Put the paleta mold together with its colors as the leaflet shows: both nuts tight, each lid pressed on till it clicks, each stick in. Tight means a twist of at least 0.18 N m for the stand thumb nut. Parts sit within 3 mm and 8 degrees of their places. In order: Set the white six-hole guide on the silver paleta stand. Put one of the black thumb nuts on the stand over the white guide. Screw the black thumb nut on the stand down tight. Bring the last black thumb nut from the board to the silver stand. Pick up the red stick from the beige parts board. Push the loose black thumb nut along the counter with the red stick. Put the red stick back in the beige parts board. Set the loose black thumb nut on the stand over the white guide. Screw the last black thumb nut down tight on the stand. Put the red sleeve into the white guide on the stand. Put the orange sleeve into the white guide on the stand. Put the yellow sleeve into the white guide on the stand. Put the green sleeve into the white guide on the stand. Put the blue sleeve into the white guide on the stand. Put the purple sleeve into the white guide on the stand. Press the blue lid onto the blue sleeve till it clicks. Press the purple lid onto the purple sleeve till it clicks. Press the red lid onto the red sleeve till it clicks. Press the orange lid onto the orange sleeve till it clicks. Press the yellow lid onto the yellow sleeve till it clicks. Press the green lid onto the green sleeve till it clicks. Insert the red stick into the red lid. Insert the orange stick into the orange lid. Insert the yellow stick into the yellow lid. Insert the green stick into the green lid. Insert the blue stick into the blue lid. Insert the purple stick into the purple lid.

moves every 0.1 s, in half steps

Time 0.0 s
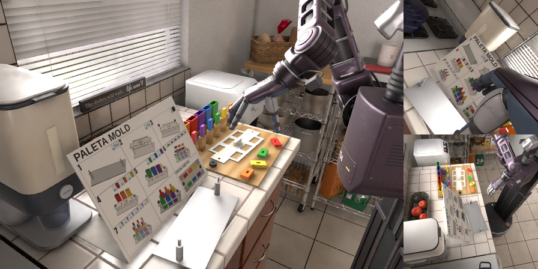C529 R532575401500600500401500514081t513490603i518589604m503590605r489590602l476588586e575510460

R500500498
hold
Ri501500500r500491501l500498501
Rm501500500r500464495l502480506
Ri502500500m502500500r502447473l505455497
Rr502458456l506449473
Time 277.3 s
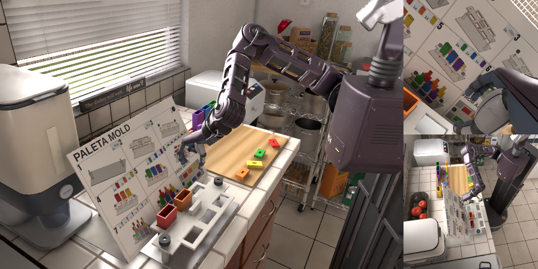C529 R499623439498600497413500550041t513513605i520566605m505566605r492534556l482532550e540545484

R531480607e541472601
R529480608498502501500e547482607
R524480609498502501500e555490609
R517480612495504503500e564498607
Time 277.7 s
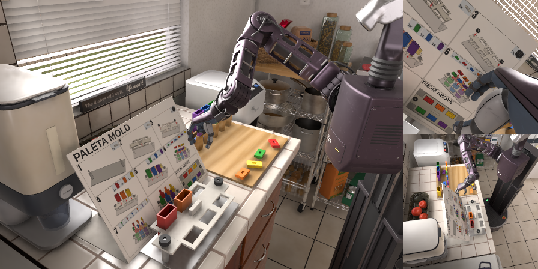C529 R504619461496600494414500551041t513513605i520566605m505566605r492534556l482532550e550541506

R509480612e569508604
R494478608498502501500e569530602
R476478605498502501500e563550594
R455480598495502503500e549556574
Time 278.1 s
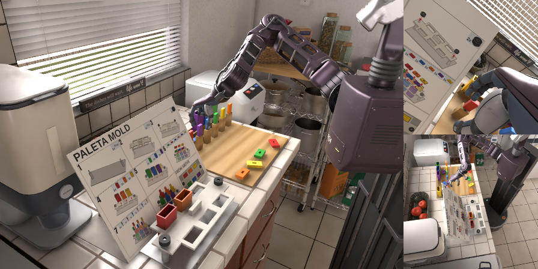C529 R503614484495599491415500552041t513513605i520566605m505566605r492534556l482532550e564546527

R435482587497502503500e527554548
R419490575497502503500e503546521
R414506565497502503500
R418532554497502503500
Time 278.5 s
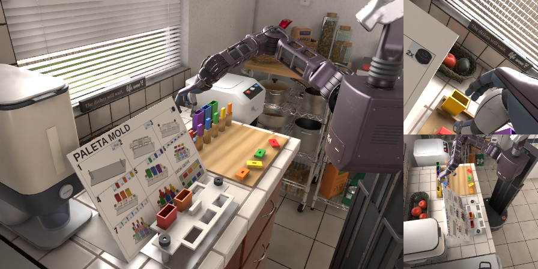C529 R488613501493599488415501553041t513513605i520566605m505566605r492534556l482532550e566555532

R432562543497502505500e469550492
R454582528497502503500e474558496
R476586513499502504500e479550495
R491576502e483538494
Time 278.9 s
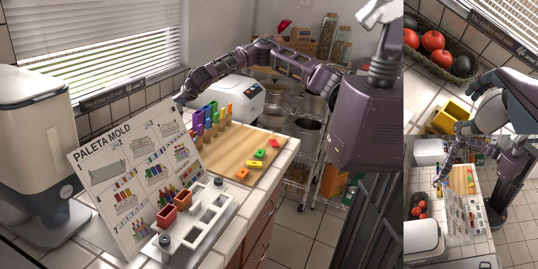C529 R478628508492599486416501554041t513513605i520566605m505566605r492534556l482532550e560565531

R499558496e489528495
R501534494
R501514496
hold
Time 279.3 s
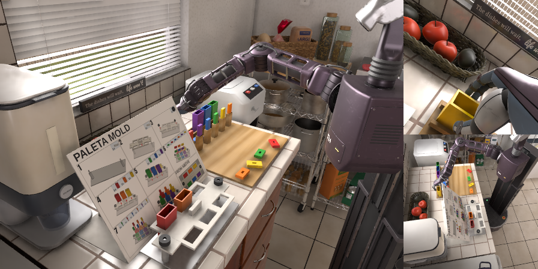C529 R477636508491599486416500554041t513513605i520566605m505566605r492534556l482532550e558569530

hold
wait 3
R501498494
hold
hold
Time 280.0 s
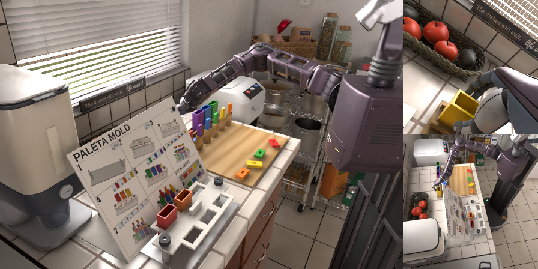C529 R477636507491599486416500554041t513513605i520566605m505566605r492534556l482532550e558569530

R502498499
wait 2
R502498499498504500500t500505500i500495500m500495500
R502498500498506500500
Rt500505500i500495500m500495500
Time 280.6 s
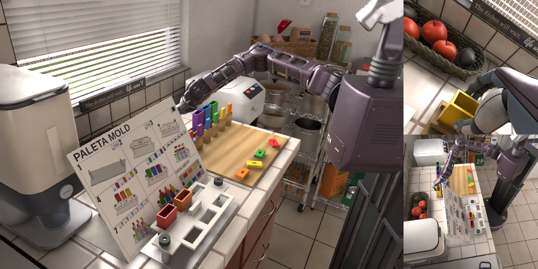C529 R477636508491598485417501556034t513516605i520562605m505562605r492534556l482532550e558569530

Rt500505500i500495500m500495500
Rt500504500i500495500m500495500
R502494499t500504500i500495500m500495500
R502476499t500505500i500495500m500495500
